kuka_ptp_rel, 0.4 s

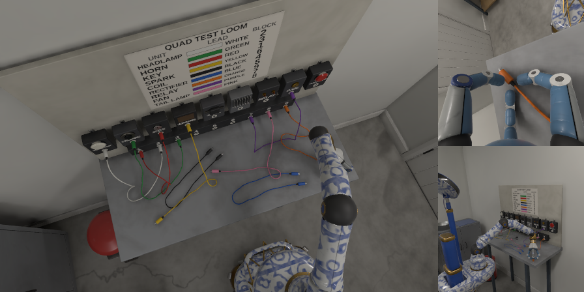R joints 22 48 -1 77 -35 78 -49, 457 -316 9, -48 -42 -77, 58 51 -64, 25, tips 0 -20 133, 18 9 132, -18 9 132. Torso joints 477. Base. Camera 325 255 1225, 30 -10 -95, -31 -95 0

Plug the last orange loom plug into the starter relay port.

PTP_REL {A1 0.19, A2 -0.07, A3 -0.07, A4 0.21, A5 -0.07, A6 -0.25, A7 -0.10}
GRIP(10.1)
SET_thumb({thumb_x 0.0, thumb_y 5.4, thumb_z -0.2})
SET_index({index_x -5.2, index_y -3.5, index_z -0.3})
SET_middle({middle_x 4.5, middle_y -3.5, middle_z -0.5})
